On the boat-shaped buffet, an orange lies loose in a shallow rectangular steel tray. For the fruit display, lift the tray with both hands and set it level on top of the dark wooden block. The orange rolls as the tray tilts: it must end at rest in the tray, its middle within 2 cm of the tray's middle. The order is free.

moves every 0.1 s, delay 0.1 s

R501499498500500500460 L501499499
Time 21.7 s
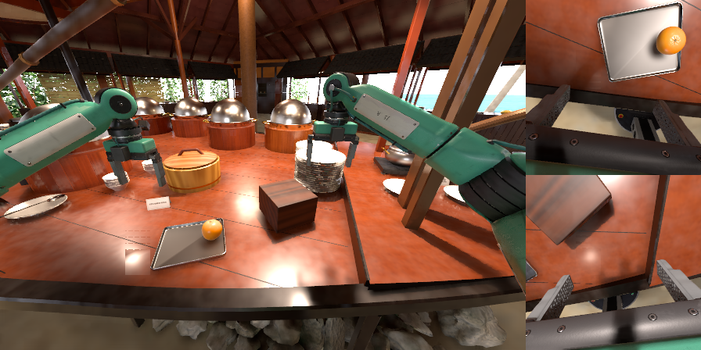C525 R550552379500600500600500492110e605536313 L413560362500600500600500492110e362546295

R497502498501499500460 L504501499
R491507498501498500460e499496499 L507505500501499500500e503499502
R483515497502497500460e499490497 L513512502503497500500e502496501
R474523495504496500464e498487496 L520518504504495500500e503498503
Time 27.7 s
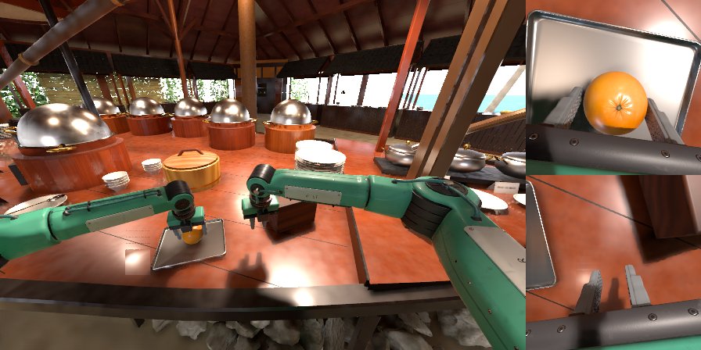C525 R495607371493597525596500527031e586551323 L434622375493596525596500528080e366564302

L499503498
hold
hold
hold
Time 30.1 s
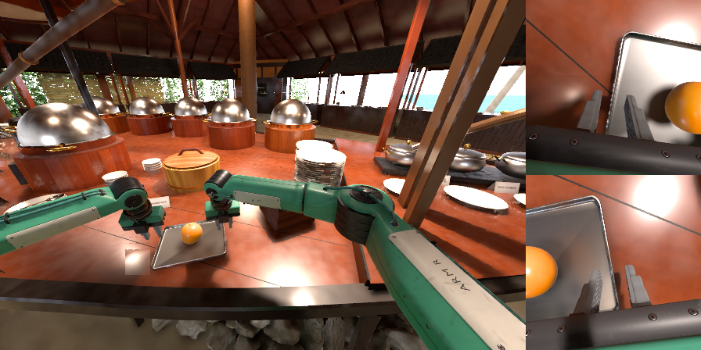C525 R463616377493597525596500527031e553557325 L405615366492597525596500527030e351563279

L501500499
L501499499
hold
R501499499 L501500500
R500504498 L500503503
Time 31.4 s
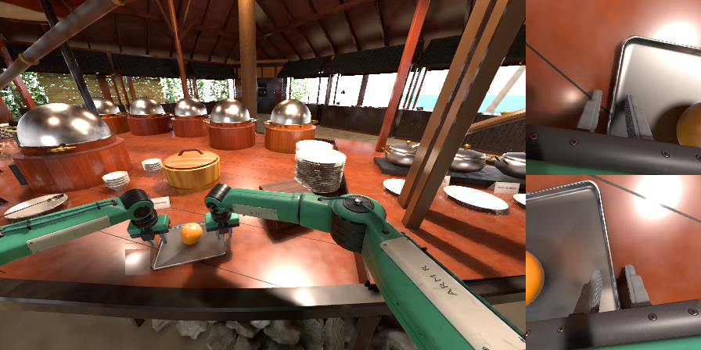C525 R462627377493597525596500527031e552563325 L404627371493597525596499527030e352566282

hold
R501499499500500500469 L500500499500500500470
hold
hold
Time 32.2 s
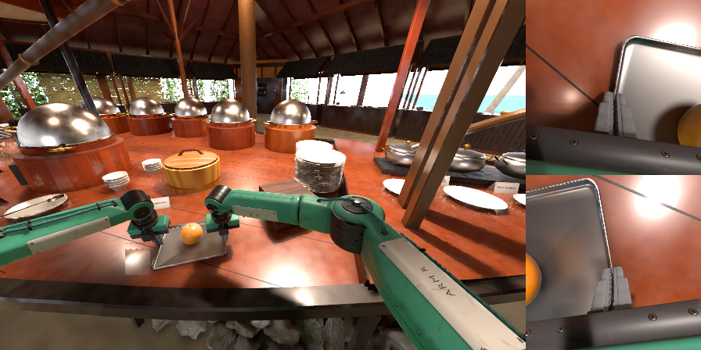C525 R462628377493597525596500527003e551564326 L404628371494597525596499527003e352566282

R501492499 L501494499
R502485500 L502487500
R507475502 L507476502
R515467504 L514469504
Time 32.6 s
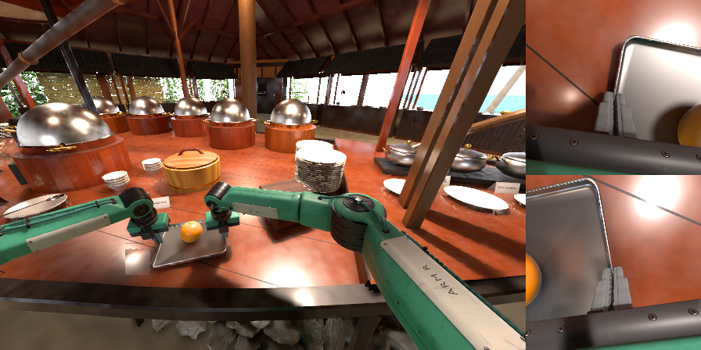C525 R463625377493597524596500527003e552562325 L405625371494597525596499527003e352566282

R524463507501500501500 L523464508500501501500
R531463511501501501500 L530462513
R535463512500502501500 L534462516500502501500e520485529
R535462511500503500500 L534462518500504500500
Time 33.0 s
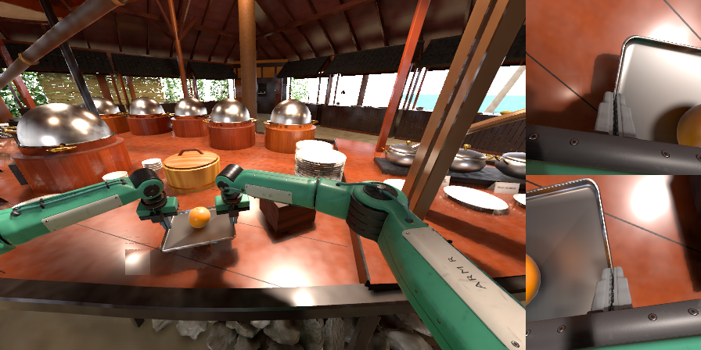C525 R473610382493597525596500527003e560555326 L415610376494597525596500526003e356562290

R536462509500504500500 L534462519501505500500
R536464508500505500500 L534465519501505500500
R538468509500505500500 L536468521501506501500
R541471510500506500500 L539471523501506501500
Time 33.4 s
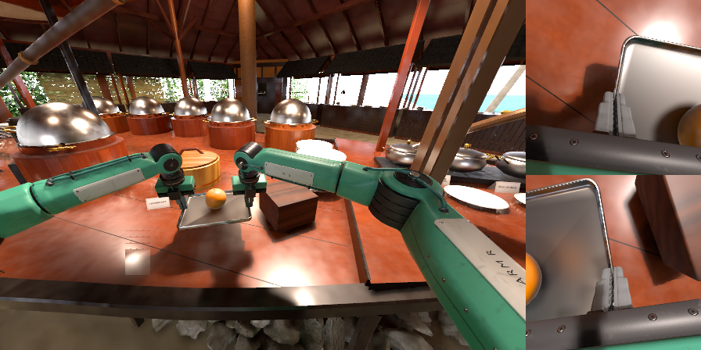C525 R488594387495597525598500520003e570547324 L429594385496597525598499519003e366555302

R543476510500506500500 L541475524501507500500e536487530
R544479509500507500500 L542479525501507500500e539486529
R544484510500507500500 L543484525501507501500
R544489511500507500500 L543489525501507501500
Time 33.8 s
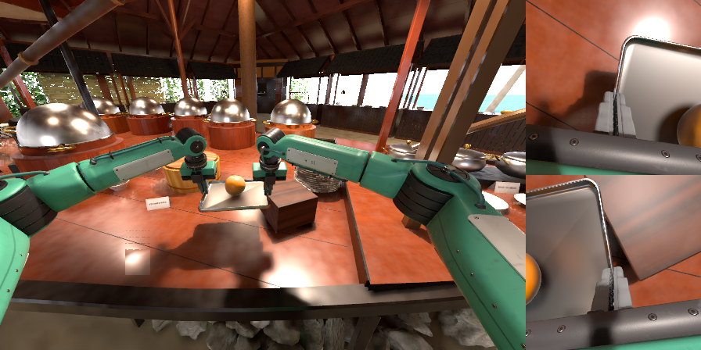C525 R505586392497597526600500510003e581542322 L447586396498597525600499509003e381550315

R545493511500506500500 L544494526501507500500
R546497511500506500500 L545497526501506500500
R546500512500506500500 L545500525501506501500
R546502513500505500500 L546502525501505501500e554498518
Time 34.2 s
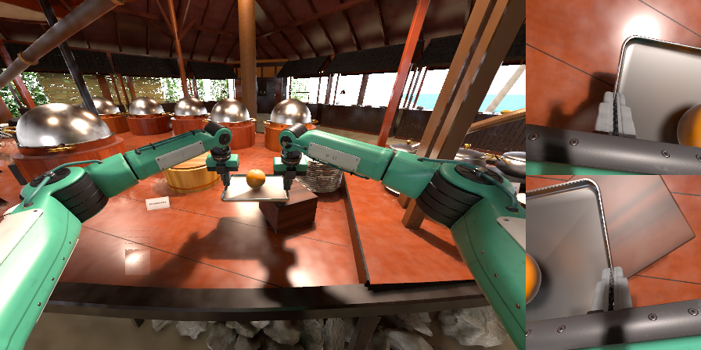C525 R524584398499597526600501500003e591542320 L466584407501597525600499500003e400548325

R546503513500504500500 L545504524502504500500
R545505513500504500500 L544504523502504500500
R540509512 L539509520
R535513512499501499500 L532513516502501501500
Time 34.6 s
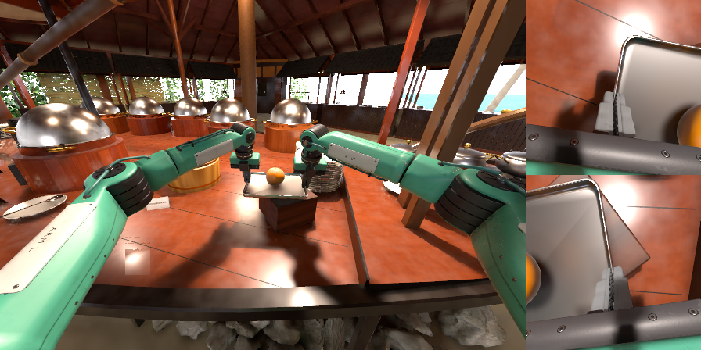C525 R542586405501596526600501494003e599544317 L486586418503597524600499493003e422548332

R526516509 L523516512
R518517506 L515516508502500500500
R511514502500500500500 L508513505
R506510500 L503510502
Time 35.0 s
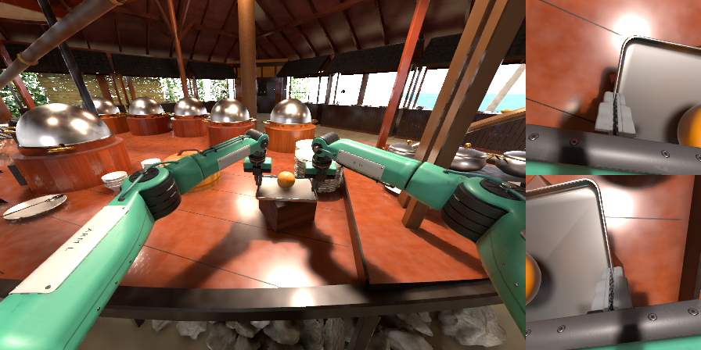C525 R552594409501597526600501493003e603548316 L496593423503597525600499492003e437552334

R502504499 L499505501
hold
hold
R500498499500500500500 L500499499500500500500
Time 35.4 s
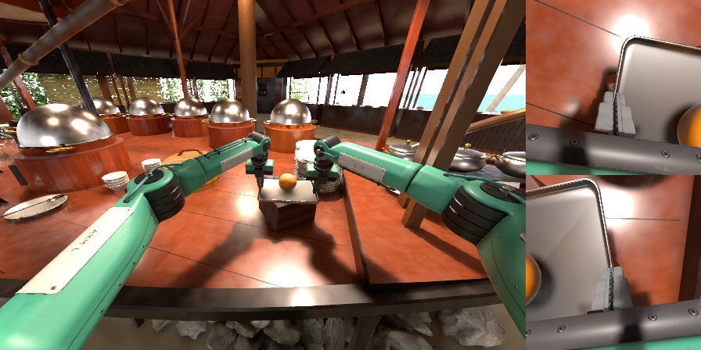C525 R553595410501597526600501493003e604550317 L497594424503597526600499492003e439553335

hold
hold
L498499498
hold
R499497498 L499498498
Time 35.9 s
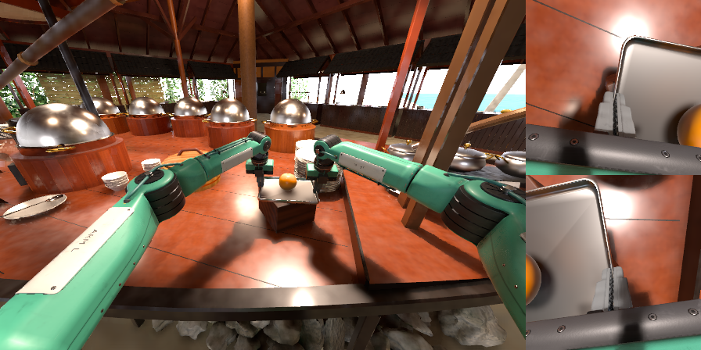C525 R554595410501597526600501492003e604550317 L497594424503597526600499492003e439553335

hold
hold
hold
R500499498500500500527 L499499498500500500527
hold
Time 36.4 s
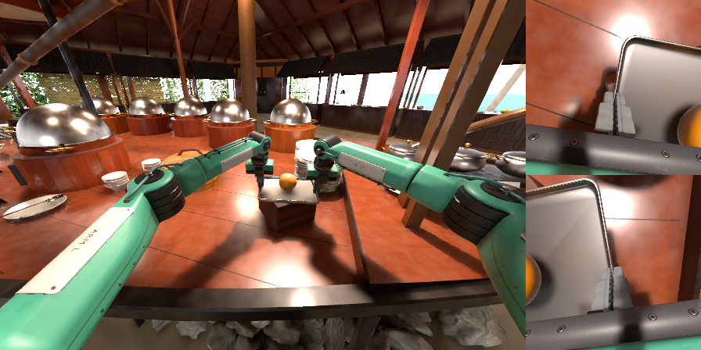C525 R554595410501597526600501492003e604550316 L497594423503597525600499492003e439553335

hold
hold
R499499500500500500506 L500498499500500500506
R499493499 L498493499501500500500
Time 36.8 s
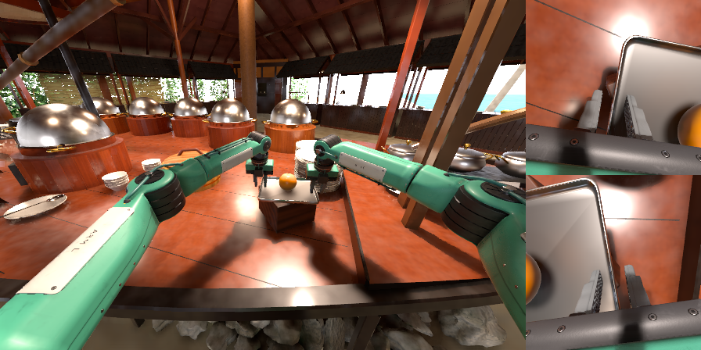C525 R554595410501597526600501492036e604550317 L497594424503597525600499492035e439553335

R499485497500499499500 L495485499
R502471494 L491472496
R506460489500500500534 L488461490500500500534
R514462479 L480462482
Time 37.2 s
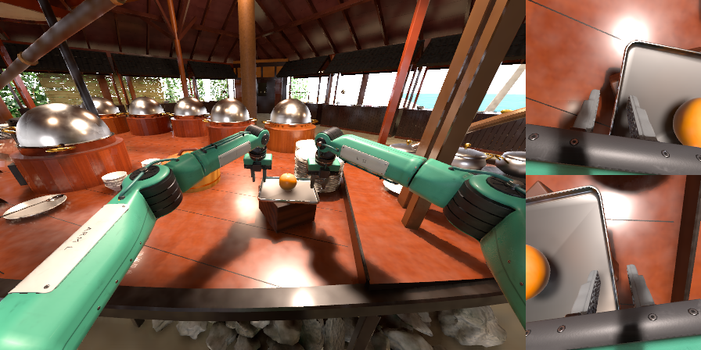C525 R555587408502597526600500493046e604547316 L495586423503597526600499492046e438550334

R520470472 L473470477
R519480475 L475480480e469491495
R512488483 L483489485
R506495491 L492496492
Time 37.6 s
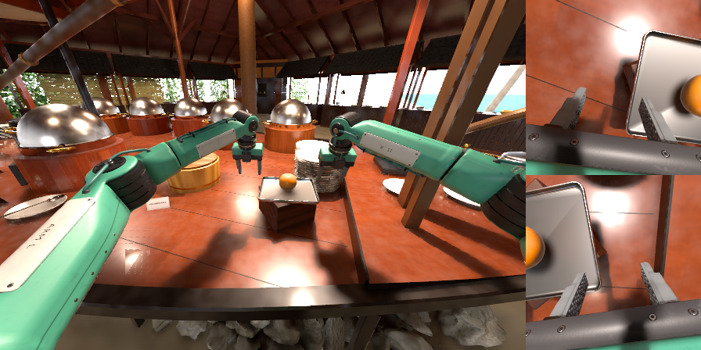C525 R562575399501597526600500493070e614541310 L486575415503596527600500492070e425544333

hold
hold
hold
hold
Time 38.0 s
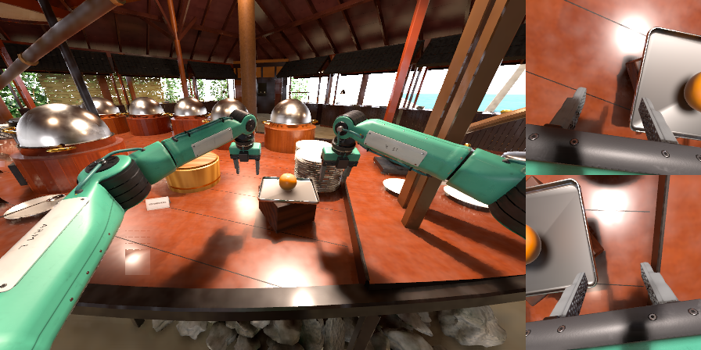C525 R563575398501597526600500493070e616541309 L484574414502597526600500492070e422544332

hold
R499499499 L498499498
R498499498
R498499498
hold
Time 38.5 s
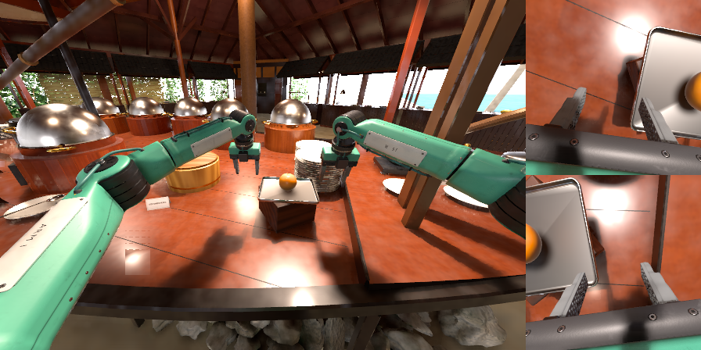C525 R563575398501597526600500493070e616541309 L484574414502597526600500492070e421544332

hold
hold
hold
hold
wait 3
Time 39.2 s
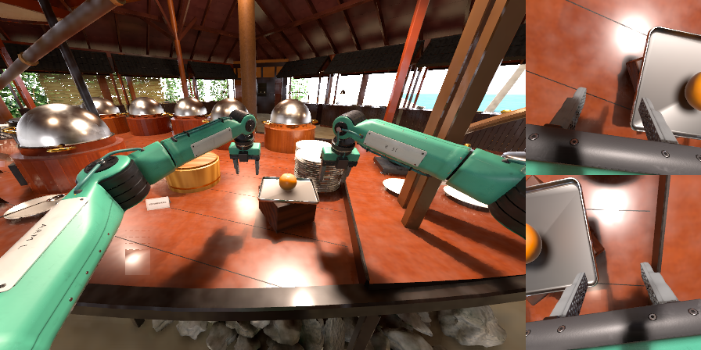C525 R563575398501597526600500493070e616540309 L484574414502597526600500492070e421544332

hold
hold
hold
hold
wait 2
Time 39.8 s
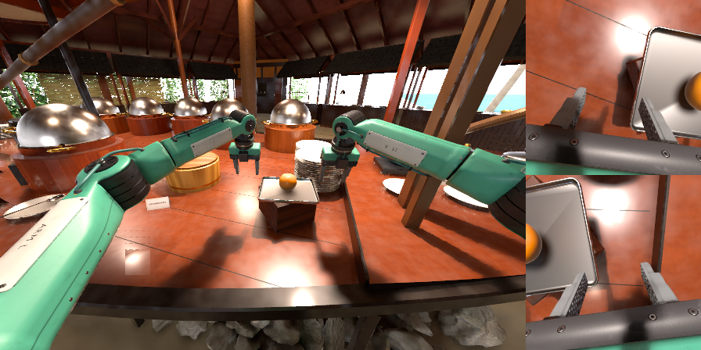C525 R563575398501597526600500493070e616540309 L484574414502597526600500492070e421544332

done
